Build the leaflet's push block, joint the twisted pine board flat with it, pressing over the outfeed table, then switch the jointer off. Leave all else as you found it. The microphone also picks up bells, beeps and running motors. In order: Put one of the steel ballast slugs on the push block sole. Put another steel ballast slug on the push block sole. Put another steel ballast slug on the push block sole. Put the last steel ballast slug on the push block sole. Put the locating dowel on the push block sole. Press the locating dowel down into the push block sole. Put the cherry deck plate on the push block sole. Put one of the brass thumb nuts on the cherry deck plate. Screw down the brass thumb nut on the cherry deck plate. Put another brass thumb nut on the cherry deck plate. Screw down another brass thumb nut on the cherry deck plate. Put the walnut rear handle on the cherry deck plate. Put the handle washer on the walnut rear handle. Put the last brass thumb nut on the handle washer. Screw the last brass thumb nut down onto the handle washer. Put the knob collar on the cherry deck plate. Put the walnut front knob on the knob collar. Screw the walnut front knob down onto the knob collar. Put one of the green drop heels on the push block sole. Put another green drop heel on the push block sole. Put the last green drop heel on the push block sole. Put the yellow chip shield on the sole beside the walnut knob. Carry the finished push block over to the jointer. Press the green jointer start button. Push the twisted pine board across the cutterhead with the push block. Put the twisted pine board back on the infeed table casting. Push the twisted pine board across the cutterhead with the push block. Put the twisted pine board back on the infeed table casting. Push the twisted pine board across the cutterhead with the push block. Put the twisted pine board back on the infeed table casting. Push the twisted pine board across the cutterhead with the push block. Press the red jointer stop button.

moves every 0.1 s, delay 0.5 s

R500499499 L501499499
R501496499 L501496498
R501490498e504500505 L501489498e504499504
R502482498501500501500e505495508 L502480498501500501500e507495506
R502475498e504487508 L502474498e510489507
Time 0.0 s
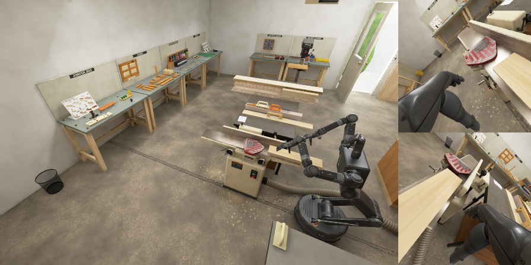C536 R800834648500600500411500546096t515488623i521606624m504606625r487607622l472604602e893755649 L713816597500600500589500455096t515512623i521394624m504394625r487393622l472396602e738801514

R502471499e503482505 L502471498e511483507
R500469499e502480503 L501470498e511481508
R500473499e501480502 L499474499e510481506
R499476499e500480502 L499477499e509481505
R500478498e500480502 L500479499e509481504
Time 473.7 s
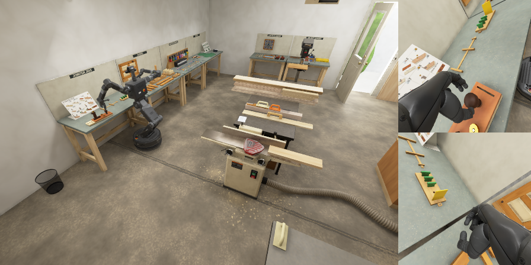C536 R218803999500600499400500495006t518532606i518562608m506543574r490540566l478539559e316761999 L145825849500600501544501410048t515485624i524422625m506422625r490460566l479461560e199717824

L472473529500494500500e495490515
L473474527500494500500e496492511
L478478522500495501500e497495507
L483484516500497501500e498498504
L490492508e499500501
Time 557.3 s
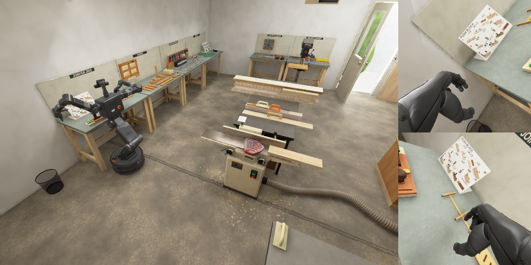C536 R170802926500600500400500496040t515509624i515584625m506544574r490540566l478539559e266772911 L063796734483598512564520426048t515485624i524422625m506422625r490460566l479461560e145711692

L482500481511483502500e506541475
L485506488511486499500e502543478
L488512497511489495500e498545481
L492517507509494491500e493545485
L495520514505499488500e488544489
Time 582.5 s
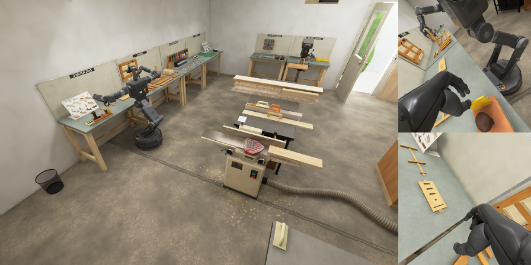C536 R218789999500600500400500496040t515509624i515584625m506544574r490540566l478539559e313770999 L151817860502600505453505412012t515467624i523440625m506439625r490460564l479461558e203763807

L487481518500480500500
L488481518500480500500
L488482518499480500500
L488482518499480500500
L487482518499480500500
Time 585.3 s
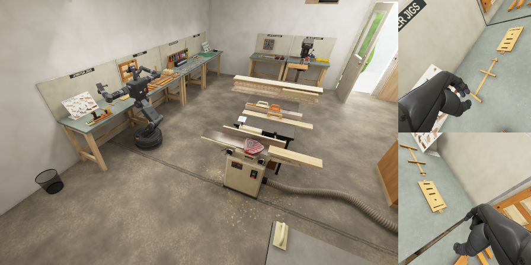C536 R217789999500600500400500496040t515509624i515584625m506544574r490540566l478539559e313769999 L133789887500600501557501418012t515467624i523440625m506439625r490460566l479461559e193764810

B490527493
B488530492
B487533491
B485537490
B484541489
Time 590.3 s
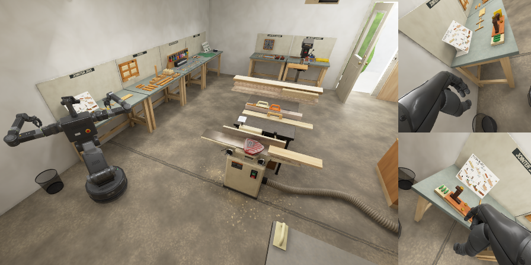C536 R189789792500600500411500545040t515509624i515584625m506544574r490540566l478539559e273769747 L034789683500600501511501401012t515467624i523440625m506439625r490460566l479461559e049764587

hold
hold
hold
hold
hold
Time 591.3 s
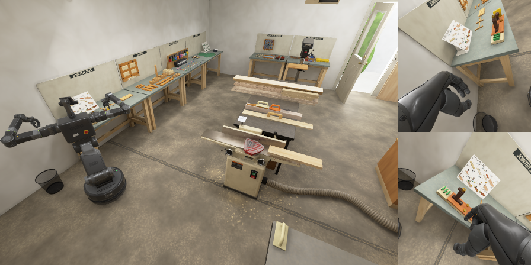C536 R187789788500600500411500545040t515509624i515584625m506544574r490540566l478539559e271769743 L031789681500600501510501400012t515467624i523440625m506439625r490460566l479461559e046764584

R499475501e503463496 L499475501e503464497
R499476501e502464496 L499476502e503464498
R499480502e502469496 L499480502e503470498
R499488502e502477497 L499488501e503480499
Re501488498 L499495501e502490499
hold
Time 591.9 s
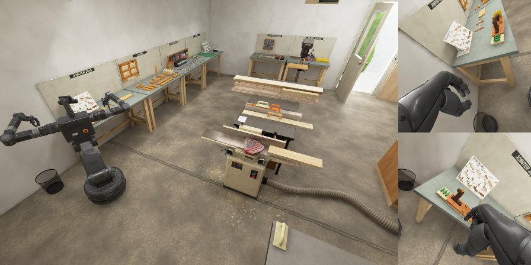C536 R187784788500600500411500545040t515509624i515584625m506544574r490540566l478539559e272763742 L031784680500600501510501400012t515467624i523440625m506439625r490460566l479461559e047758583

hold
hold
hold
Rt500498500i501503500m500500504r500500501
Rt500492501i502510501m499502521r500498512l501499504
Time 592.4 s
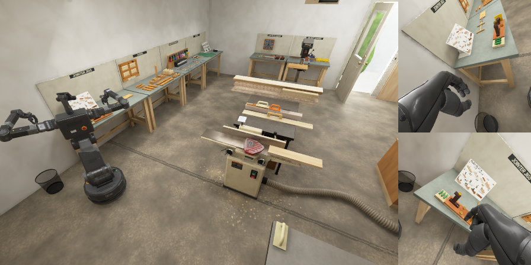C536 R187776788501600500411501545040t515509624i515584625m506544574r490540566l478539559e273749740 L031776681500600500510500400012t515467624i523440625m506439625r490460566l479461559e048745583

Rt500484500i504514501m498523542r499509538l501500525
Rt500482498i505517498m498555544r497544554l497524546
Ri504511498m499553529r498561542l492558540
Rm500536509r499552517l492563517
Rm500518500r500529500l496539498
Rr500513498l500513495
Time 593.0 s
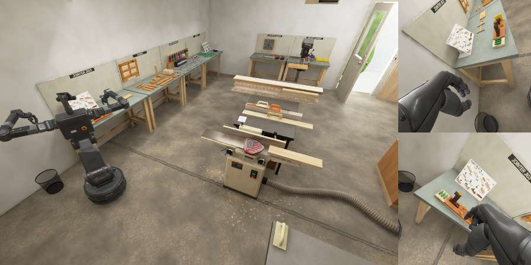C536 R187776788500600500411500545049t515503625i516591626m506543588r490538573l479538562e273749740 L031776681500600501510501400012t515467624i523440625m506439625r490460566l479461559e048745583

Rl500506497
hold
Rl500503498
hold
hold
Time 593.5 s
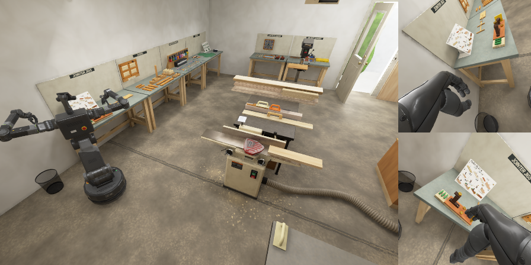C536 R187776788500600500411500545096t515488623i521605624m504603626r488602623l471600605e273749740 L031776681500600501510501400012t515467624i523440625m506439625r490460566l479461559e048745583

hold
Lt506498500i501494501m500498501
Lt529486496i503470501m500483505r500502506l500500502
Lt546469483i503444492m500458505r498491535l499500516
Lt543453468i502434478m499431491r493448553l492475542
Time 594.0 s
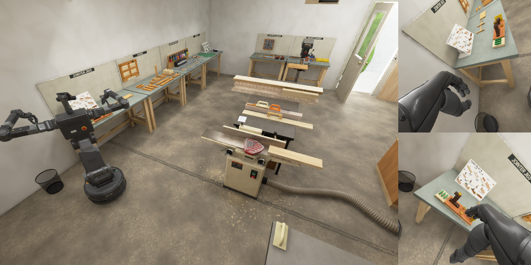C536 R187776788500600500411500545096t515488623i521605624m504606625r487607622l472602604e273749740 L031776681500600501510501400012t515467624i523440625m506439625r490460566l479461559e048745583

Lt519447458i500453477m498428474r493403529l481431534
Lt497458464i499476483m498451473r494406496l481419507
Lt489477480i500491492
Lt490491494i500492492m499493492
Lt494496499r500495495l500493494
Ll501498498
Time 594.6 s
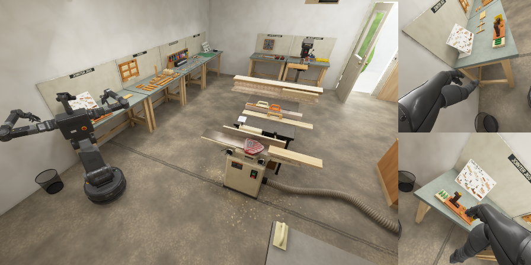C536 R187776788500600500411500545096t515488623i521605624m504606625r487607622l472602604e273749740 L031776681500600501510501400036t567430602i527376614m506383627r486434616l477452592e048745583

Ll501499499
Lt501501500
Lt501500500
Lt500500499
Lt499499500
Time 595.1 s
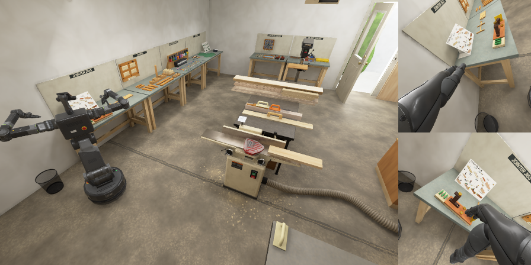C536 R187776788500600500411500545096t515488623i521605624m504606625r487607622l472602604e273749740 L031776681500600501510501400030t557397575i526357598m504347602r482355598l459377586e048745583

hold
hold
hold
hold
hold
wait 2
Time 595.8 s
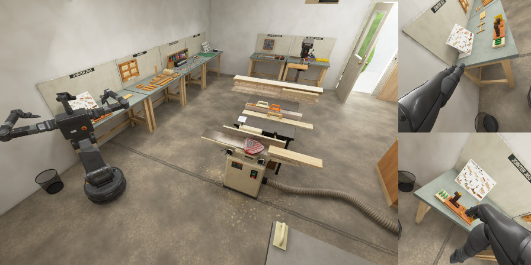C536 R187776788500600500411500545096t515488623i521605624m504606625r487607622l472602603e273749740 L031776681500600501510501400029t556396574i526357597m504347602r482355598l460378585e048745583

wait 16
R489498503500499504500t500509502i500496501m500496500r500496500l500496502 L489505501499498503500
R478497505501498509500t500515502i500491501m500490500r500491500l500492504 L477510501497496507500
R466496508501497514500t500516501i500488501m500488500r500489500l500490505 L464517501495494512500
R458495510501496517500t500512500i500488500m500488500r500489500l500489503 L455520500494492515500
R454494511501496518500t500509500i500489500m500488500r500489500l500495502 L452521500494492517500
R454493510501497519500i500491500m500489500r500489500l500496501 L453519499493492518500
R456491509500497520500t500506500i500499500m500499500r500494500l500499500 L454517498493493518500
R457490508500498521500t500508499i500499500m500501500r500496500l500497500 L455516498493493518500
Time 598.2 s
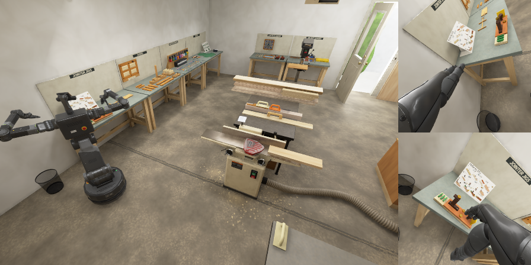C536 R183776789495600500410495544091t515495624i521600625m504602625r488602622l472598606e272750742 L027778680496600499512499401029t555396574i526357597m504347602r482355598l460378585e047745583

R459489508500499521500t500498500i500501500m500499500 L457514498493493518500
R461488507499499521500t500501500i500497500m500496500l500499500 L460512498493494519500
R463487507498500520500t500497500i500499500m500498500 L462509498493495519500
R466488507498501519500t500501500i500501500 L464508498492495519500
R469488507498502519500t500498500i500499500m500499500 L467505499493496519500
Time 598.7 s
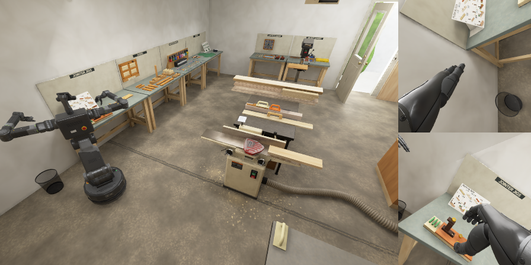C536 R160772794464593501414467538060t515510625i521585626m504585625r488585622l472587609e265755751 L003787680470594486526494404029t555396574i526357597m504347602r482355598l460378585e043750589

R471488507498502519500i500498500 L470503501493497519500
R472487508497503520500 L473501502493498519500
R473487509497503520500m500499500 L475500503492498519500
R476488509496504520500 L477497504493499520500
R479490510496505520500 L480496506493499520500
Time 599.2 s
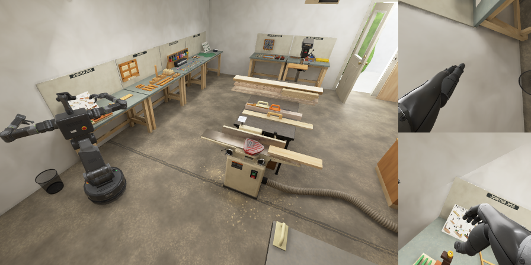C536 R140766798434575499430440538058t515512624i521585626m504585625r488584622l472586609e257762759 L000793678445578471538493408029t555396574i526357597m504347602r482355598l460378585e039758595

R481491510495506519500 L483495508493500520500
R483492510495506518500 L485494509493501520500
R486493510495507517500 L489492511493502520500
R488496510494508517500 L492491513493503519500
R490497512493509517500 L495490515493503519500
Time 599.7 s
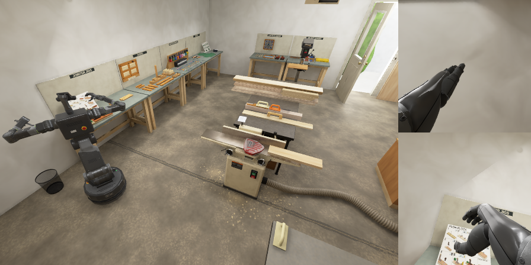C536 R125759802413549500456422545058t515511624i521583626m504583625r488584622l472586609e248772764 L000793679424552461544496410029t555396574i526357597m504347602r482355598l460378585e036766602

R491499512493509517500 L497490515493503519500
R493502511493509516500 L501491518494504519500
R495505511492510516500 L504490520494505519500
R497507511492510515500e478519500 L507490521494506519500
R497508510492511515500 L509490522493507519500
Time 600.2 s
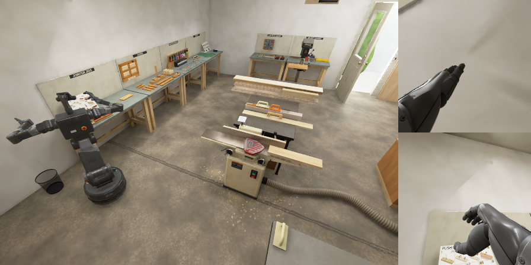C536 R116754808402520508487417555058t515511624i521583626m504583625r488584622l472586609e238778768 L000789684411519458543501410029t555396574i526357597m504347602r482355598l460378585e035774608

R499510509491511513500 L513491523493507518500
R501513507491512513500 L516492524494507518500
R503516507491512512500 L518493525495508518500e500507511
R503519506490513512500 L519494525494508517500
R503521504489513512500 L522494526494509517500
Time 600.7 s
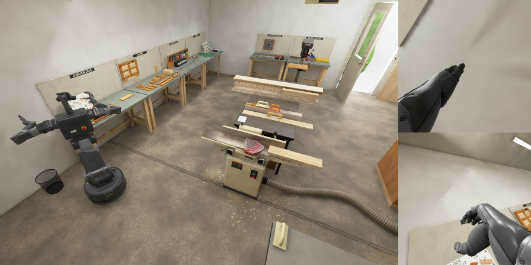C536 R112755815403494523519426564058t515511624i521583626m504583625r488584622l472586609e228788769 L000783694408486464535505407029t555396574i526357597m504347602r482355598l460378585e035780614

R504523502489513511500 L525495526495509517500
R505524500490513510500 L528497526495510517500
R506525498490514509500 L530499527495510517500
R506528495489514508500e477519485 L532500527494510518500
R506529493488514507500e478517485 L533501526494511517500
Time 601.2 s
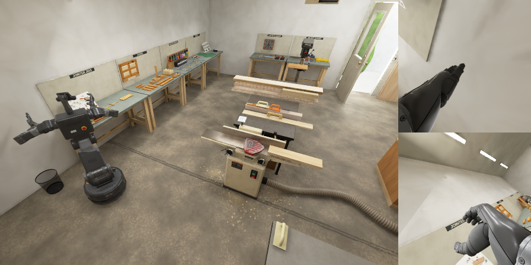C536 R112762820413479544548444567058t515511624i521583626m504583625r488584622l472586609e216799766 L000779707413455479521504402029t555396574i526357597m504347602r482355598l460378585e035785619

R507531491488514507500 L536503525495511517500
R508532488488515507500 L538505524495512516500
R508533484488516506500 L539507524495512516500
R508532481487515505500 L538507522495512515500e499500512
R508533478487515504500 L541509521495512516500
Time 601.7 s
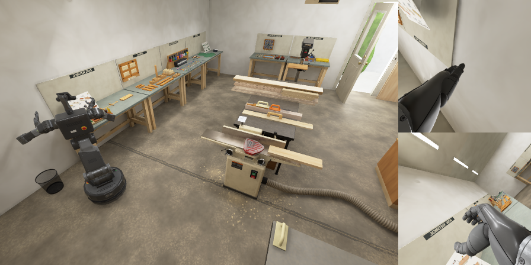C536 R115775821430475567571466562058t515511624i521583626m504583625r488584622l472586609e205810759 L000777721429430498504499400029t555396574i526357597m504347602r482355598l460378585e036789625

R508532477487515503500e480512478 L542511519495512516500
R508531474488515503500e480511478 L544515518495513515500
R508529472488514502500e481510478 L544515516495513515500
R507524476490512502500 L545516515495513515500
R506517482492509501500 L544517513495513515500
